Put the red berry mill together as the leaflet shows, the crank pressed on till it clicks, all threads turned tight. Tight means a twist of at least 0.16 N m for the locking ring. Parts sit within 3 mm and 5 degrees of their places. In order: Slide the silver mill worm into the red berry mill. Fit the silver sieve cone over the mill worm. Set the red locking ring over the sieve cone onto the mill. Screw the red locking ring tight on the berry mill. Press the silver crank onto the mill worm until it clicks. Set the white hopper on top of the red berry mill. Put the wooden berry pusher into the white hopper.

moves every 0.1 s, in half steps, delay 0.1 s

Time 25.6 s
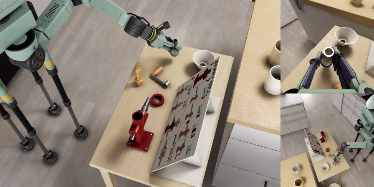C555 R523769503571568518524500403029e412725548

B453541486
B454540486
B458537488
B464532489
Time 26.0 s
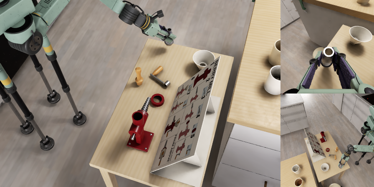C555 R518769520572568515520500402029e408725570

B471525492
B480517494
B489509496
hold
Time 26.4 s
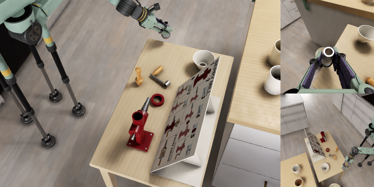C555 R515769530572568513518500402029e406725584

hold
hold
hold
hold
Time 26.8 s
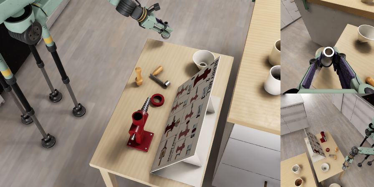C555 R515769530572568513518500402029e406725585

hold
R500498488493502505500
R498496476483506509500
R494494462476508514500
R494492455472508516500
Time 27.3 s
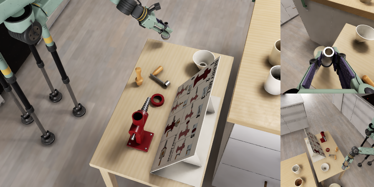C555 R515768527570571508516495401029e406726585

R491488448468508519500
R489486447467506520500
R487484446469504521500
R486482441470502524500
